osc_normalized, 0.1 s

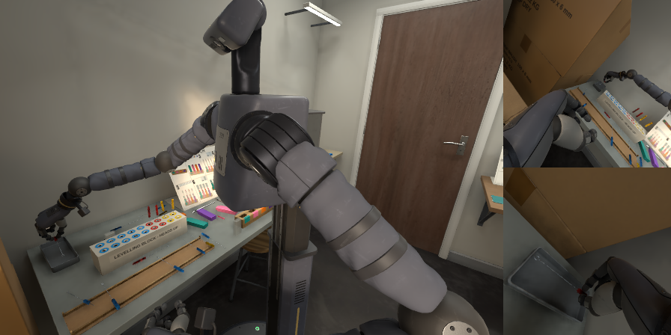R 675 -363 78, 16 -33 -93, 90 43 0, 0, tips 15 37 124, 16 57 126, 6 44 72, -10 40 64, -21 40 58. L 280 162 151, -17 -96 -24, -99 16 5, 6, tips 15 -32 125, 15 -62 125, 7 -44 74, -10 -40 66, -21 -39 59. Base. Camera 253 577 603, -34 -88 -32, -94 35 1

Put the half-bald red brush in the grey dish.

[0.021, -0.025, -0.038, 0.000, 0.000, 0.000, 1.00, 0.000, 0.000, 0.000, 0.000, 0.000, 0.000, 0.000, 0.000, 0.000, 0.000, 0.000, 0.000, 0.000, 0.000, 0.000, 0.000, 0.000, 0.000, 0.000, 0.000, 0.000, 0.86, 0.000, 0.000, 0.000, 0.000, 0.000, 0.000, 0.000, 0.000, 0.000, 0.000, 0.000, 0.000, 0.000, 0.000, 0.000, 0.000, 0.000, 0.000]
